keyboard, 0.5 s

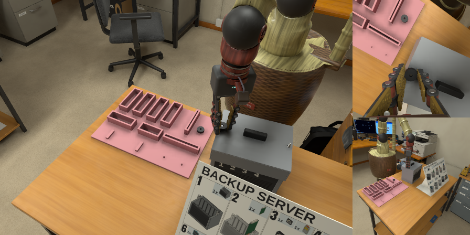R 137 529 484, 0 100 0, 99 0 12, 24. Camera 737, 1 72 69, 100 -2 0

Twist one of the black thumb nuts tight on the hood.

> e25 z11
